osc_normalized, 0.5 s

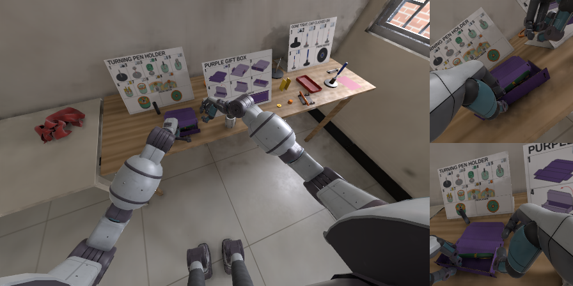R 718 -24 86, -3 68 -73, 100 5 0, 12, tips 24 36 133, 26 81 136, 9 55 92. L 657 124 30, 22 1 -98, -98 -2 -22, 0, tips 23 -49 152, 31 -65 154, 10 -64 154. Base. Camera 172 -11 669, 53 -8 -85, -16 -99 0

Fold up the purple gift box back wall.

[-0.006, -0.005, 0.004, 0.000, 0.000, 0.000, 0.80, 0.000, 0.000, 0.000, 0.000, 0.000, 0.000, 0.000, 0.000, 0.000, -0.005, -0.004, 0.000, 0.000, 0.000, 0.000, 1.00, 0.000, 0.000, 0.000, 0.000, 0.000, 0.000, 0.006, 0.020, -0.014, 0.000, 0.000, 0.000]
